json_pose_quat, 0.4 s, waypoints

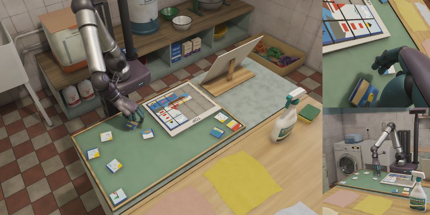R 429 -113 55, 2 2 -100, 84 55 2, 58, tips 15 10 124, 24 83 126, 6 83 126, -10 40 66, -21 39 59. Base. Camera 1216 -446 950, -60 37 -70, 57 82 -5
{"arm": {"position": [0.429, -0.113, 0.055], "rotation": [0.004, 0.475, 0.880, 0.011], "gripper": 0.058, "thumb": [0.015, 0.010, 0.124], "index": [0.024, 0.083, 0.126], "middle": [0.006, 0.083, 0.126], "ring": [-0.010, 0.040, 0.066], "little": [-0.021, 0.039, 0.059]}, "base": [0.000, 0.000, 0.000]}

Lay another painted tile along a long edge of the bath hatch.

{"arm": {"position": [0.424, -0.125, 0.045], "rotation": [0.005, 0.511, 0.859, 0.007], "ring": [-0.010, 0.040, 0.065]}}
